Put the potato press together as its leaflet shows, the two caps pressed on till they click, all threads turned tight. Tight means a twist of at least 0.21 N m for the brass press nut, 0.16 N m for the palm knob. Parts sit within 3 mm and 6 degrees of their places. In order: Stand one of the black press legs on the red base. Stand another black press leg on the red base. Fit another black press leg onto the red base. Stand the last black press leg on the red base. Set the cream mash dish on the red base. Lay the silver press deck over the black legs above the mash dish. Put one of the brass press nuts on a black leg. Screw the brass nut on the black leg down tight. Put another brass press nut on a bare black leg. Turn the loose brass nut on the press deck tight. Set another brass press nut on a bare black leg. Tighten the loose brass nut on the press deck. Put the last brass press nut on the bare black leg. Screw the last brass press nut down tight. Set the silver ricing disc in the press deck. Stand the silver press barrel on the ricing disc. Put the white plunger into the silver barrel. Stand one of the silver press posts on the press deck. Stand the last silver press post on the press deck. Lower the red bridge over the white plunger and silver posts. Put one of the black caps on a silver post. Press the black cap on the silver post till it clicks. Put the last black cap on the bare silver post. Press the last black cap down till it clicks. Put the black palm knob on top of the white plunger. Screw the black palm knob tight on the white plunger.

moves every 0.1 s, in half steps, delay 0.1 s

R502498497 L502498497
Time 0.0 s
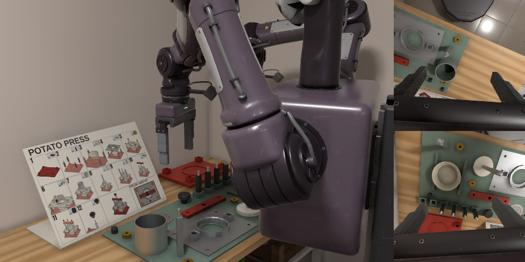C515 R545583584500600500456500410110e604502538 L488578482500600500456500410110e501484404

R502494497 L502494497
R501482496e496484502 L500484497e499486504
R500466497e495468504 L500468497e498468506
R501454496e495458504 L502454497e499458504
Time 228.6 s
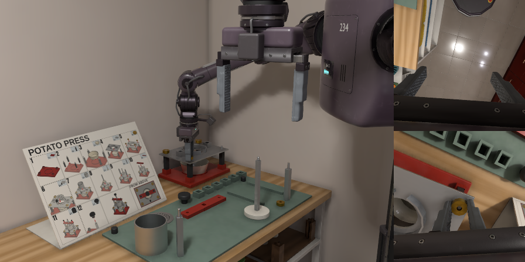C515 R492627619500600500456500410025e558524605 L523536406500600500584500445110e589463369

R504500498500606500500e495506496
R504500498500604500500
R504500498500596500511
R504500498500564500500
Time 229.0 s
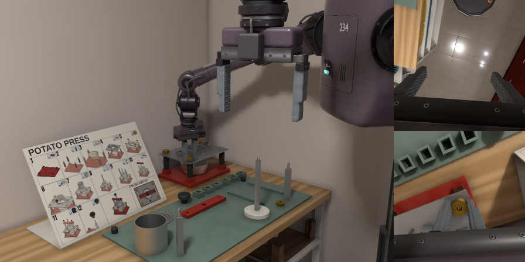C515 R493627619500600501405500467025e558526605 L523536406500600500584500445110e589463369

R504500498500528500500
hold
R501498498
hold
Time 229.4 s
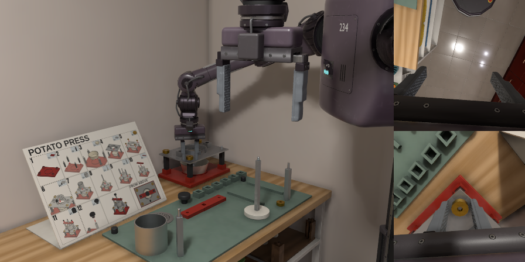C515 R493628619500600501401501488036e558526605 L523536406500600500584500445110e589463369

hold
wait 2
R501496498500456500500
R501494498499412502500
R502494497499398502500
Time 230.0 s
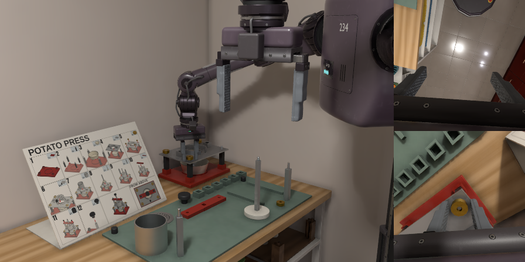C515 R492627619500600500410500457036e558525605 L523536406500600500584500445110e589463369

R504496498500396500500
R502498497500396500500e490492497
R500498497500396500500
R501498498500396500500
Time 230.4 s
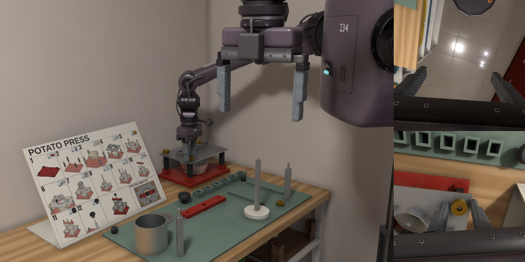C515 R492627619500600500476500403036e557524605 L523536406500600500584500445110e589463369

R502498497500396500500
R502498497500394500500
R502498497500396500500
R502496497499396502500
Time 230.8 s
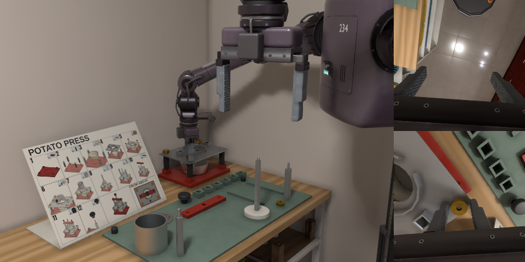C515 R492627619500600499544499410036e557523605 L523536406500600500584500445110e589463369

R504496498499396502500e491490499
R504498498500396500500
R502498497500396500500
R502498497500396500500
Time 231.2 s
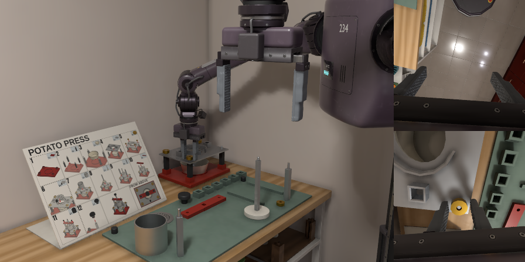C515 R493627618501600499595499468036e556521605 L524536406500600500584500445110e589463369

R504498498502396501500
R504498498499396502500
R506498499500396500500
R503496500500396500500
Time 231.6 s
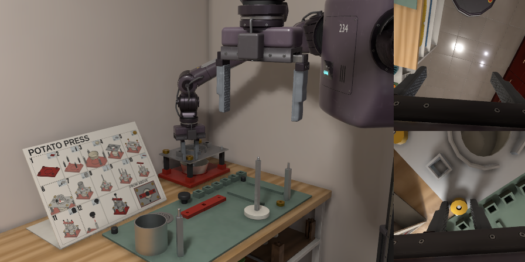C515 R493627618501600500585499553036e555520605 L524536406500600500584500445110e589463369

R501496498500396500500e489490495
R501498498499396502500
R503498500499396502500
R506498499500396500500
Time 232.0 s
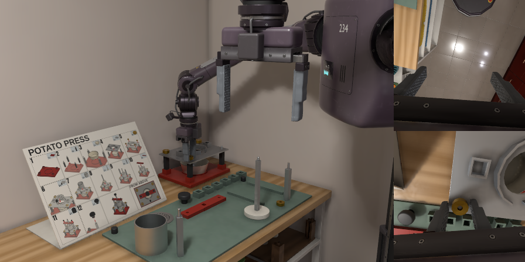C515 R493627619501600500532500595036e554518605 L523536406500600500584500445110e589463369

R504496498500396500500
R501496498500396500500
R501498498500396500500e490488493
R501498498499396502500
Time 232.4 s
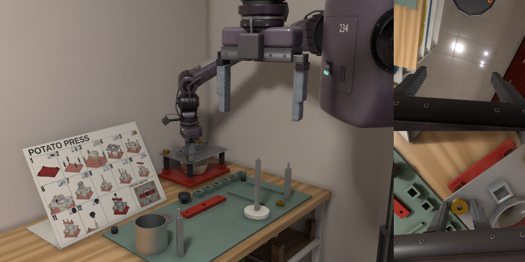C515 R493627619501600501455500589036e553516605 L523536406500600500584500445110e589463369

R501498498499402502484
R503498500500436500500
R503498500500480500500
R504498498500538500500
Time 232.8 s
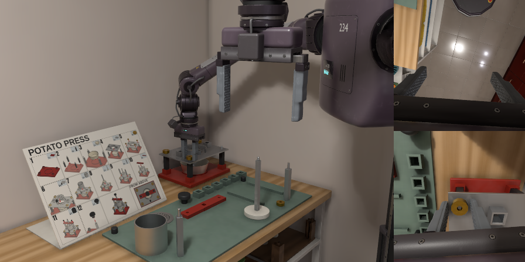C515 R493627619501600500419500559025e553515604 L523536406500600500584500445110e589463369

R504500498500582500500
R504500498500600500500
R504500498501604498494
R504500498501606498500
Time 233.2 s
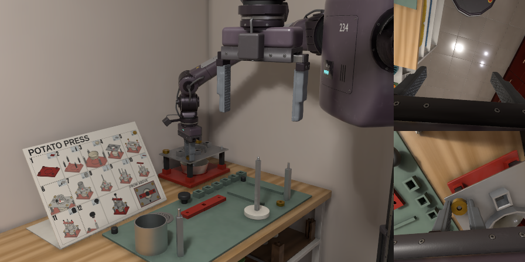C515 R493627619501600500475500597025e554517605 L524536406500600500584500445110e589463369

R505500496500606500500
R505500496500604500500e498504499
R504500498501604498500
R502500497501604498500
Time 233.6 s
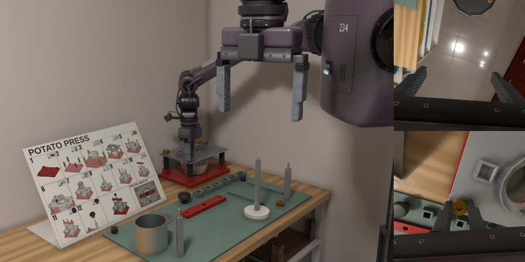C515 R493627619501600500560500580025e554518605 L524536406500600500584500445110e589463369

R502500497501604498500
R504500498500604500500
R504500498500604500500
R504500498501604498500
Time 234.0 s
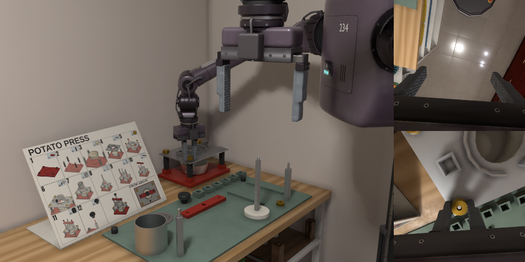C515 R492627618500600499597500524025e556520605 L523536406500600500584500445110e589463369

R504500498500604497500
R504500498498606499500
R504500498500604500500e494502498
R502500497501604498500
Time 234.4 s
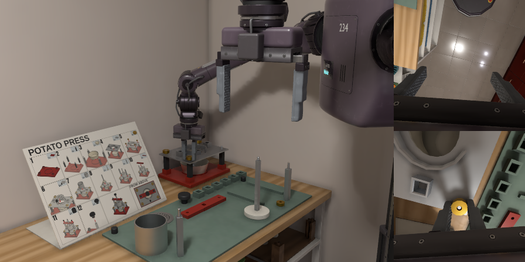C515 R492627619499600499585500448025e557521605 L523536406500600500584500445110e589463369

R502500497500604497500
R504500498498604499500
R504500498498604499500
R504500498498604499500
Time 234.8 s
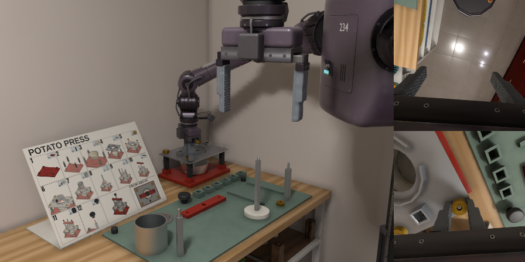C515 R492627619500600500523500403025e557523605 L523536406500600500584500445110e589463369

R504500498500604500500
R505500496500604500500
R504500498500604500500
R504500498498604499500
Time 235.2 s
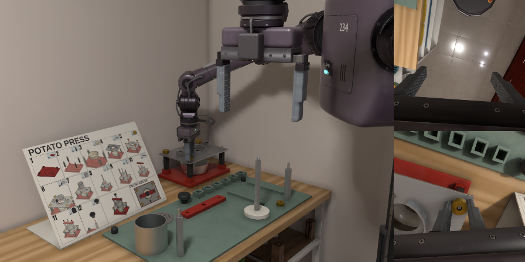C515 R492627619500600501439500421025e558525605 L524536406500600500584500445110e589463369

R504500498498604499500e494506495
R504500498500604500500
R504500498500598500511
R504500498500564500500
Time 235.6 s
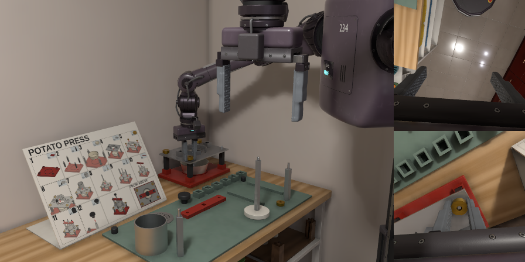C515 R492627619500600501403500476025e558526605 L523536406500600500584500445110e589463369

R504500498500526500500
R502500497500508500500
hold
hold
